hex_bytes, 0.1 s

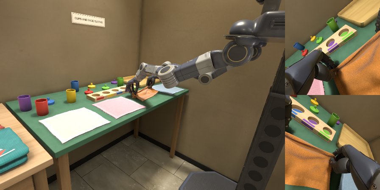R 97 383 1294, -4 100 -2, -77 -1 64, 0, tips 21 60 114, 20 80 129, 4 56 126, -13 72 122, -28 74 109. L -39 382 1144, 2 100 4, 77 1 -64, 5, tips 16 -34 125, 21 -54 126, 4 -54 126, -12 -47 122, -28 -90 109. Base. Camera 417, 2 33 94, 100 -7 0

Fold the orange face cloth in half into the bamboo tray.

800800800800800800FFF7E772085A7FC80C7F67FB89B8238008218007FF821800800800800800800800D3880086380480278380C8007928037F378080D800824806800800800
